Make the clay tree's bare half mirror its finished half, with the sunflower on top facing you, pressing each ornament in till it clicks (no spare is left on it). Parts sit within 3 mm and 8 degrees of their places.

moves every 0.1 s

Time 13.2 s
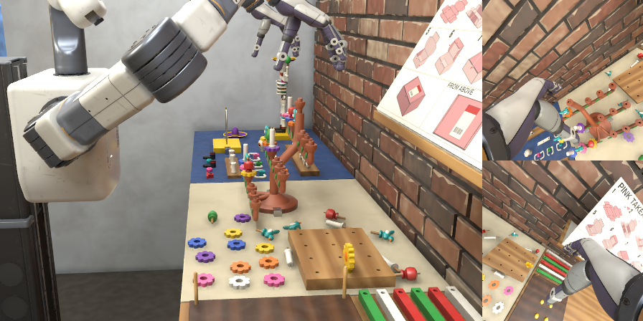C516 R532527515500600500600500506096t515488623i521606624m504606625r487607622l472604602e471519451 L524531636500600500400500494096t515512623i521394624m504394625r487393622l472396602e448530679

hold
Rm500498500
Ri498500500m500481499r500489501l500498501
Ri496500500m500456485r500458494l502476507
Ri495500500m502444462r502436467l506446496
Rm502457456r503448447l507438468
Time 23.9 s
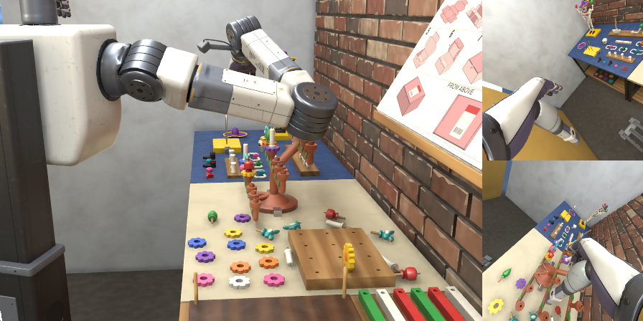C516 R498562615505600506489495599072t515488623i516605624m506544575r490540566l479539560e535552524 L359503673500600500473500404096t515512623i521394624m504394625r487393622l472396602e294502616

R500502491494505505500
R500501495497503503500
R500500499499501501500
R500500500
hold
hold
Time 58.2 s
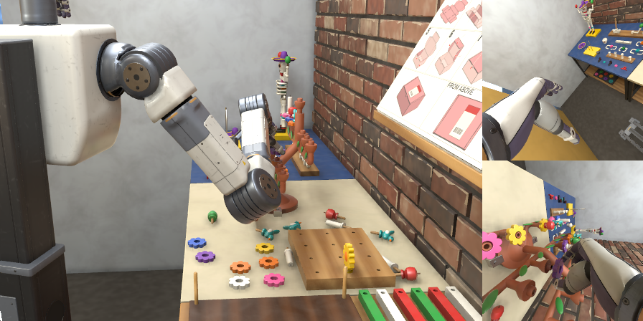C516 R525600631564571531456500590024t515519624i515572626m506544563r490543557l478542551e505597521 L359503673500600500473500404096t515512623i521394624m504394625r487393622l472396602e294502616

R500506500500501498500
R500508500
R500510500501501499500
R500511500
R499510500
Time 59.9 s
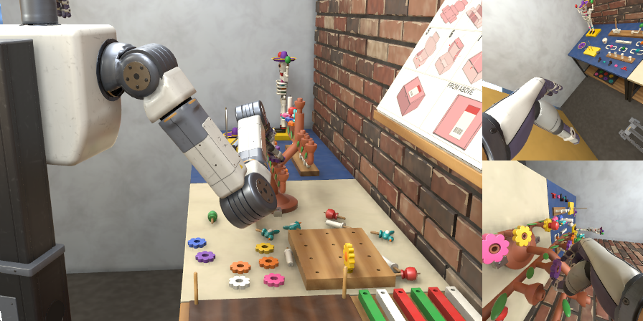C516 R524603630565569531457500591030t514515624i515576626m506544564r490543557l478542552e503599519 L359503674500600500473500404096t515512623i521394624m504394625r487393622l472396602e294502616

R483488478499501504500t501499500i500503500m500499507r500499503l500499503
R481494469498502508500m500500506r500497504l501498503e494503479
R482502462496503514500m500500505r500499505l501499504e492503474
R485509459495504520500l501499504e491502471
R488513458493504525500m500500502r500501503e492500470
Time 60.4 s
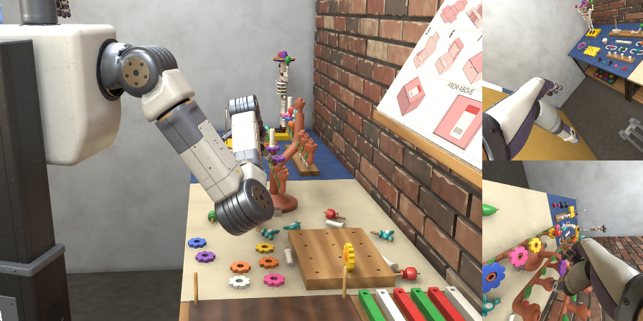C516 R515602615553580526461496592033t515514624i515580626m506544573r490540564l479539558e500600509 L359503673500600500473500404096t515512623i521394624m504394625r487393622l472396602e294502616

R489515456493503527500m500500501r500500502l500500502
R490517453492502526500
R489520449491501524500r500500501
R489522445490499521500e481495459
R489523445491497517500
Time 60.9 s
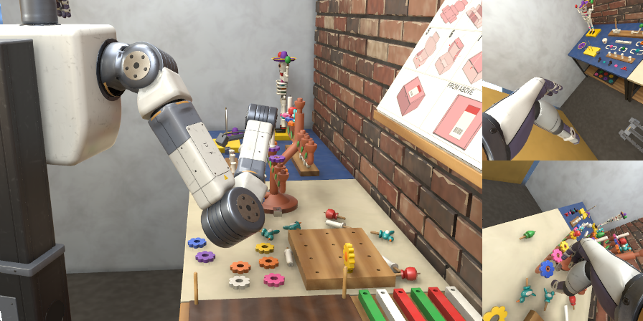C516 R508612591516598513466493594033t515514624i515580626m506544574r490540566l478539560e494598491 L359503673500600500473500404096t515512623i521394624m504394625r487393622l472396602e293502616

R489525444491496513500
R489526444492496510500
R489527443494497506500
R490528442496498504500e458486457
R490528443e452485460
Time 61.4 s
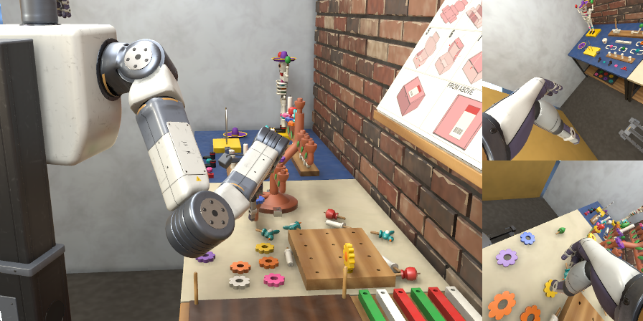C516 R502624563501600503461498592033t515514624i515580626m506544574r490540566l478539560e478592470 L360503674500600500473500404096t515512623i521394624m504394625r487393622l472396602e293502616

R491529445e452483465
R493529451e458482471
R496527459e467485480
R499521472
R500514484
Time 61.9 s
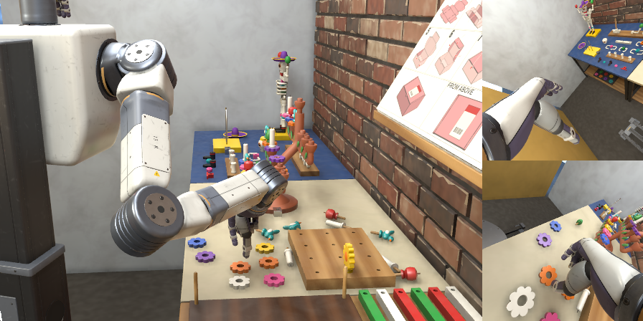C516 R499637541500600502461498592033t515514624i515580626m506544574r490540566l478539560e459585457 L359503673500600500473500404096t515512623i521394624m504394625r487393622l472396602e294502616

R500507494
R500503498
R500501499
hold
hold
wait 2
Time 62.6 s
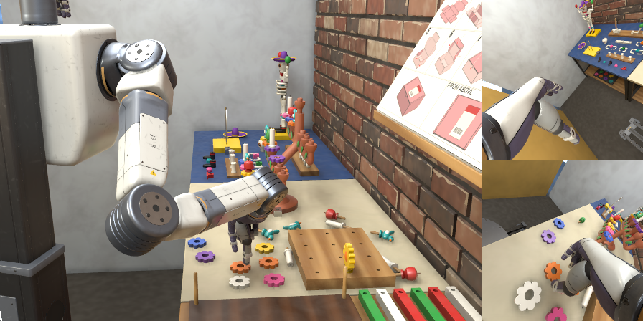C516 R499639539500600502461498592033t515514624i515580626m506544574r490540566l478539560e458584457 L359503673500600500473500404096t515512623i521394624m504394625r487393622l472396602e294502616

R500504501
R500509501499500500500
R500515501
R500517501499500500500
R500515501
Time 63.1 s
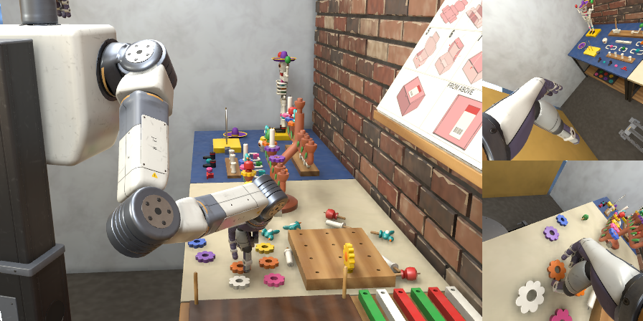C516 R499645540500600501461499592033t515514624i515580626m506544574r490540566l478539560e458586458 L359503674500600500473500404096t515512623i521394624m504394625r487393622l472396602e294502616

R499510501
R500505500
hold
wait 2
R500501500t500505500i500495500
R500502500
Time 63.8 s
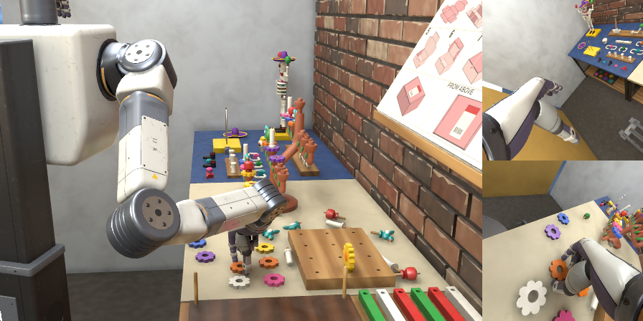C516 R499647540500600501461499592031t515515624i515578626m506544574r490540566l478539560e458586459 L359503674500600500473500404096t515512623i521394624m504394625r487393622l472396602e294502616

Ri500495500
Rt500504500i500494500
Rt500504500i500494500
Rt500505500i500494500
Rt500505500i500493500
Rt500501500i500493500
R500501499t500504499i501493498
R501498500t501511498i502487497m500500498r500500498l501501498
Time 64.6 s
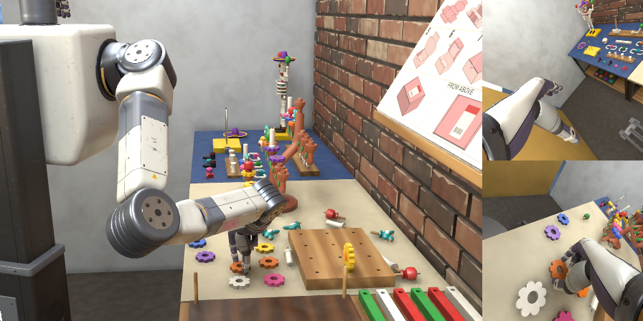C516 R498646540500600501461499592025t515518625i514572626m506544574r490540566l478539560e458586459 L359504674500600500473500404096t515512623i521394624m504394625r487393622l472396602e294502616

R501491501t502518496i503482495m500500497r500500497
R501482506t501520496m500500497l501500497
R503473514i502483496m500500497r500500497l501500497
R506467525m500500497r500500497
R510465537t502518496m500500497l500500498e534512518
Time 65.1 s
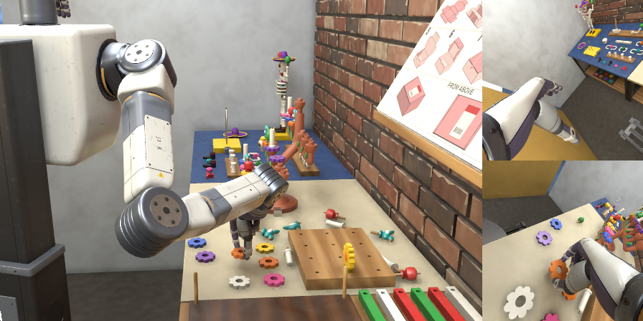C516 R500637545500600501461499592023t515519624i515571625m507544569r490540562l479539556e463586459 L359503673500600500473500404096t515512623i521394624m504394625r487393622l472396602e294502616

R513466545m500500497r500500497l500500498e543516527
R514467551500499500500e550516535
R514468553m500500497r500501497l500501498e553512540
R513469554500499500500e554508545
R513469554500499500500m500500497r500501498l500501498e553504548
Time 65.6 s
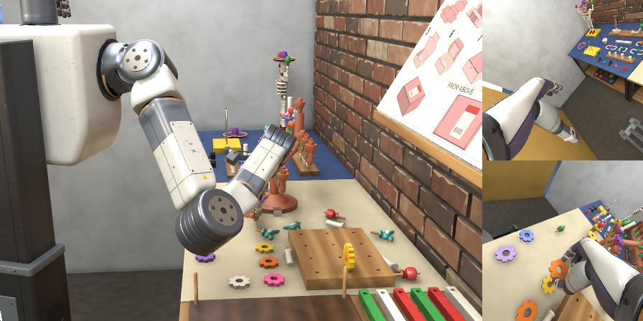C516 R506621569500600500460500592023t515520624i515571625m507544565r490541558l479540553e487593476 L359503673500600500473500404096t515512623i521394624m504394625r487393622l472396602e294502616

R513470554e550499551
R513470555500499500500e547495553
R514470555m500501499r499501499l500501499e543490555
R515471555500499500500e538487556
R518473553e532485555
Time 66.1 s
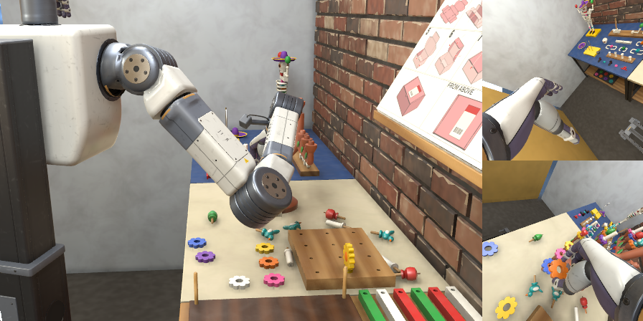C516 R514606595500600499459500591023t515520624i515571625m507545563r490542557l478541551e510589502 L359503673500600500473500404096t515512623i521394624m504394625r487393622l472396602e294502616

R522477551501499499500r500502499e526485553
R525484543501499499500
R527490534501498500500
R522497520
R516500510
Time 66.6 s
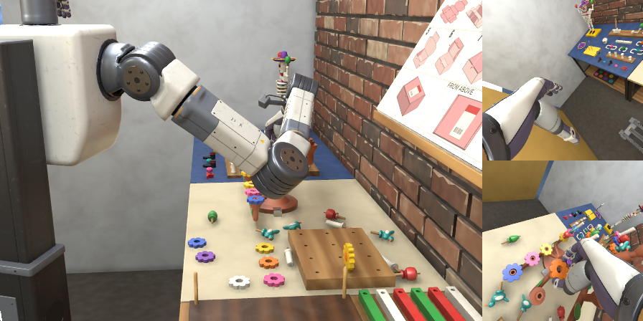C516 R525599614500600500456500590024t515520624i515571625m507545563r490543556l478542551e520583522 L359504674500600500473500404096t515512623i521394624m504394625r487393622l472396602e294502616

R508502503
R504500501
R501500500500500499500
hold
hold
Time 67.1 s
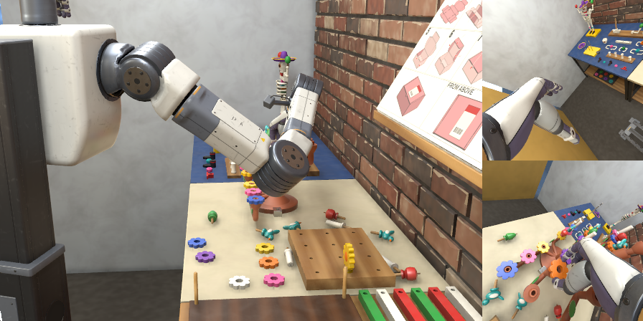C516 R528600615501600500456500590024t515520624i515571625m507545563r490543556l478542551e520583523 L359503674500600500473500404096t515512623i521394624m504394625r487393622l472396602e294502616

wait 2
R500502500
R500503501
R500506501501500501500
R499508501
R499510501501499501500
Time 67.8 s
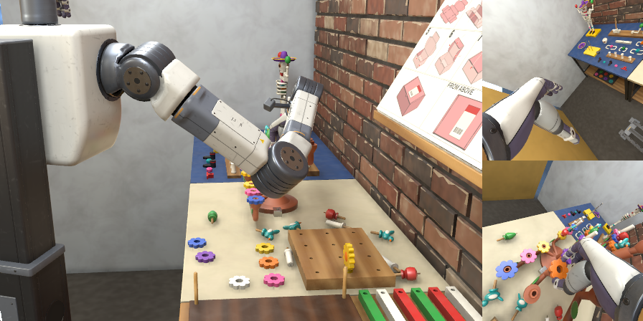C516 R527602615500600501456499590024t515520624i515571625m507545563r490543556l478542551e519584523 L359503674500600500473500404096t515512623i521394624m504394625r487393622l472396602e294502616

R500511501
R500510500
R500508500
R500504500
hold
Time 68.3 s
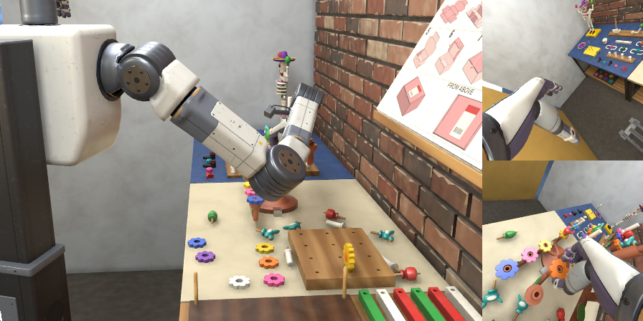C516 R527605616500600501456499590023t515520624i515571625m507545563r490543556l478542551e518585522 L359503673500600500473500404096t515512623i521394624m504394625r487393622l472396602e294502616

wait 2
Rt501509499i501491499
R500501500t500501500i500500501
R500498500t500498500i500502500
R500494499t500496500i500504500
R497487495t500494500i500507499m500499503r500499502l500499501
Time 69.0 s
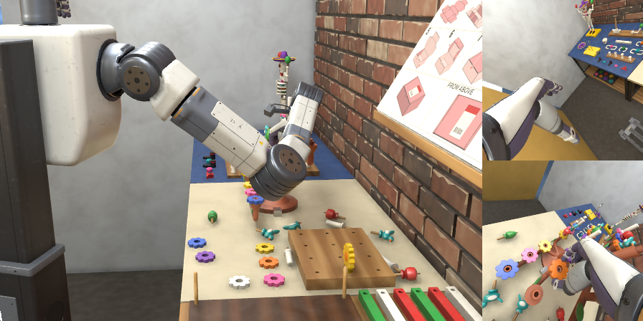C516 R527604616500600501456499590028t515517624i515575626m507545563r490543556l478542551e518585522 L359504674500600500473500404096t515512623i521394624m504394625r487393622l472396602e294502616

R493482489m500499506r500496504l501497503
R487484478501499498500t500498500r500499505l501498505
R481493467502498498500i500501500m500500506r500499503
R478507458502497497500t500501500m500500506r500501505l500500502e484511456
R478519453502497496500i500499500l500500502e475516450
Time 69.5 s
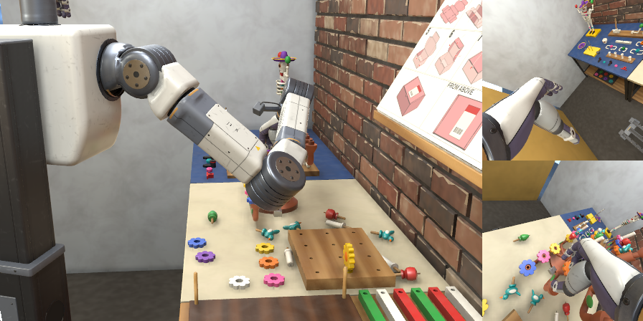C516 R519601602503600504453498588033t515514624i515580625m507544572r490541562l478539556e517585510 L359503673500600500473500404096t515512623i521394624m504394625r487393622l472396602e294502616

R480530452502496495500e467518447
R481536452503496495500r500500502l500500502
R484540454503496495500
R487543455502496495500m500500501r500499501l500500502
R491545457502496494500r500499501
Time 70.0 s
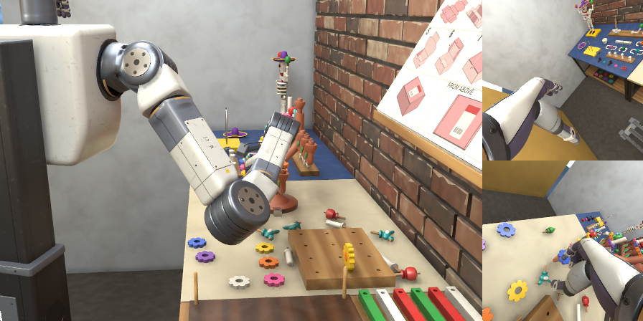C516 R512620579512599509447499585033t515514624i515579625m507544574r490541565l478539559e497592485 L359503673500600500473500404096t515512623i521394624m504394625r487393622l472396602e294502616

R494546459503495494500
R500544465503495494500l501500501
R504540472503496495500e470499479
R506529482502497496500e481500489
R506519490501497497500
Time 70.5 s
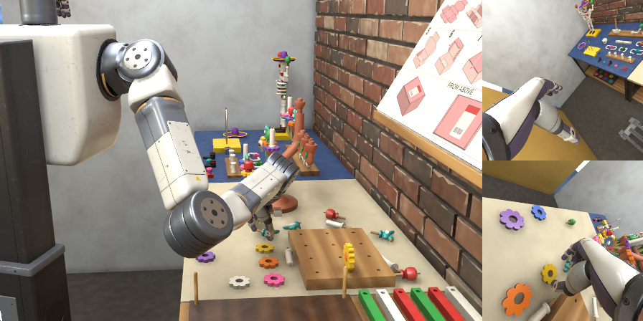C516 R512638565520597515442499581033t515514624i515579625m507544575r490540566l479539560e480592471 L359503673500600500473500404096t515512623i521394624m504394625r487393622l472396602e294502616

R504509496
R502504498500499499500
hold
R500501500
hold
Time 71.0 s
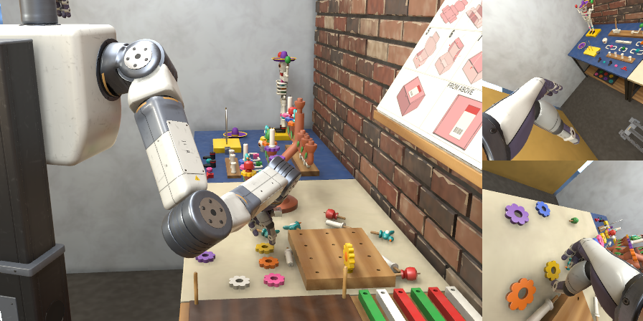C516 R513640564521597515441500580033t515514624i515579625m507544575r490540566l479539560e480592470 L359503673500600500473500404096t515512623i521394624m504394625r487393622l472396602e294502616

hold
hold
R500503501
R501507501
R501513502501501499500
R502516502
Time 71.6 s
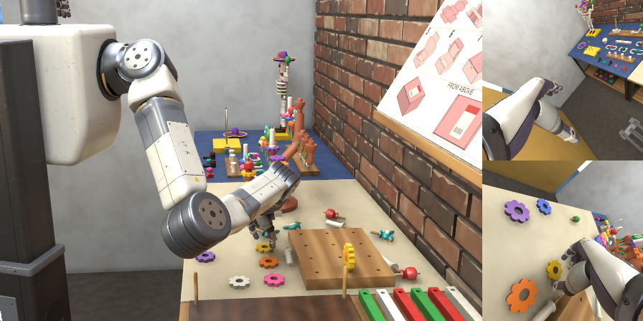C516 R514643565521596516441500581033t515514624i515579625m507544575r490540566l479539560e479592471 L359503674500600500473500404096t515512623i521394624m504394625r487393622l472396602e294502616

R501515502
R501510501
hold
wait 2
R500501500t500505500i500495500
R500502500
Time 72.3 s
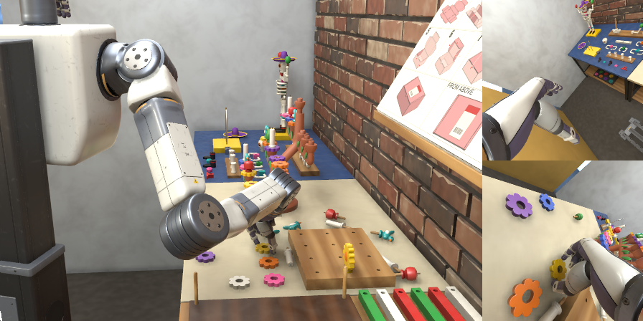C516 R514646565522596516441500581032t515514624i515579625m507544575r490540566l479539560e478594472 L359503673500600500473500404096t515512623i521394624m504394625r487393622l472396602e294502616

Ri500495500
Rt500504500i500495500
Rt501504500i501495500
Rt501504500i501494500
Rt501505500i501494500
Rt501500500i500499500
R500500499t501506499i501493499m500500499r500500499l500500499
R500495500t501513498i502486497m500500497r500500497l500500497
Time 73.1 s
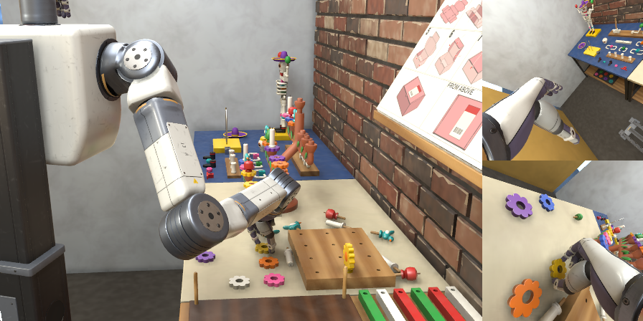C516 R514646565522596516441500581024t515519624i515573626m507544574r490540565l479539559e478594472 L359503674500600500473500404096t515512623i521394624m504394625r487393622l472396602e294502616

R499485501t501518496i502482495
R498472504t500512498i501488498m500500497r500500497
R498459508t501507499i501494499m500500497r500500497l501501498e512496502
R501450513m500500497l501501498
R507444518i501493499m500500497r500500497l501501498
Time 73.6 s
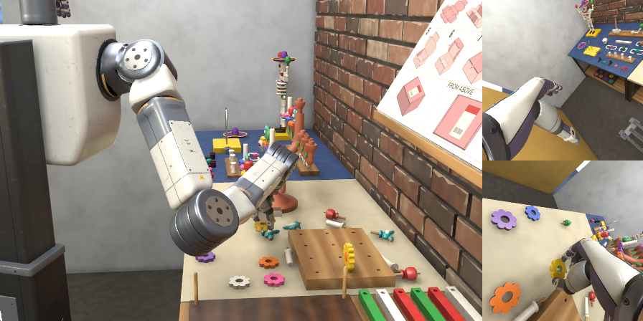C516 R514629569522596516441500581024t515519624i515573625m507544569r490540561l479540555e483592472 L359503673500600500473500404096t515512623i521394624m504394625r487393622l472396602e294502616

R515443521t500507499m500500497r500500497l500500498
R522444525501501501500
R526447528m500500497r500501498l500500498
R526454534501503500500
R524464539501506500500
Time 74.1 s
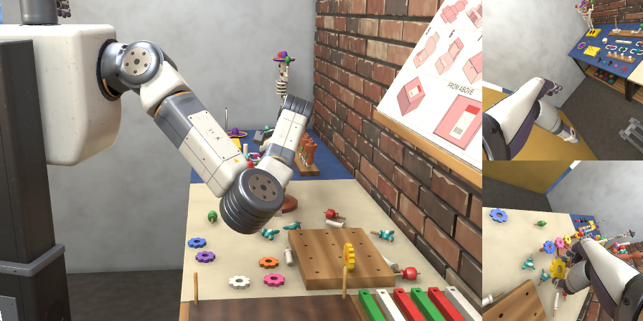C516 R525604583522596516444499583024t515519624i515573625m507544565r490541558l479540553e504586484 L359503673500600500473500404096t515512623i521394624m504394625r487393622l472396602e294502616

R517477543500509500500m500501498r499501499l500501499
R510488542499511500500t500508499i501491499
R503497533499510500500t500510498i501490498
R499501521499507500500t500512498i501488498r500501499l500501499
R497502510t501513498i502486497
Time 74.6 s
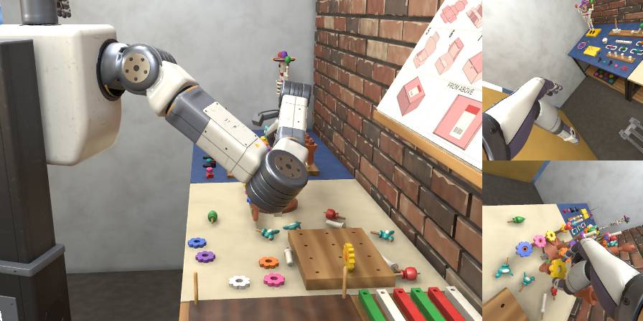C516 R528600598523597511456500590024t515520624i515572626m507545563r490542557l478542551e516581498 L359504674500600500473500404096t515512623i521394624m504394625r487393622l472396602e294502616

R498501505500501499500t501508499i501492499m500500499r500501499
Rt501507499i501493499
hold
R500500500501500500500m500500501
hold
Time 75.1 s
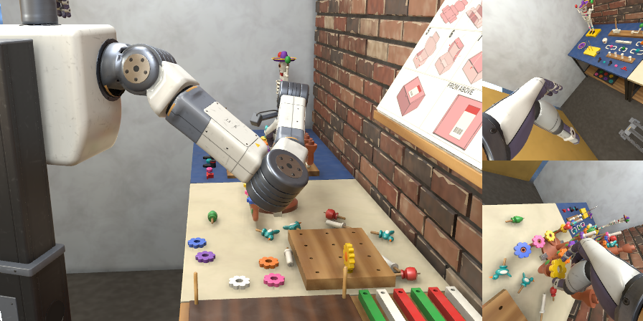C516 R528600599524596512457500590024t515519624i515573626m507545563r490543556l478542551e517581498 L359503674500600500473500404096t515512623i521394624m504394625r487393622l472396602e294502616

hold
R500501500
R500503500
R500506500500501499500
R500508500501501499500
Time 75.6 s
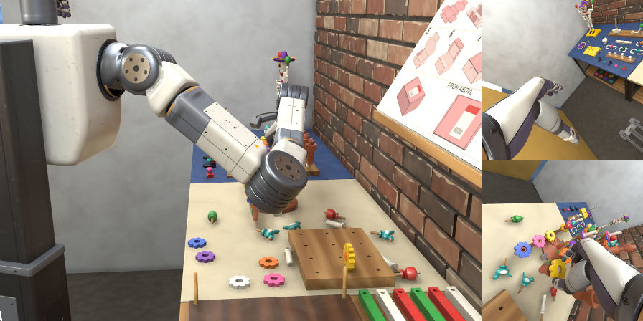C516 R528601599525596512457500590024t515519624i515573626m507545564r490543556l478542551e516582498 L359503674500600500473500404096t515512623i521394624m504394625r487393622l472396602e294502616

R499509500501501499500e493508498
R499510500
R500509500
R501507500
R500504500
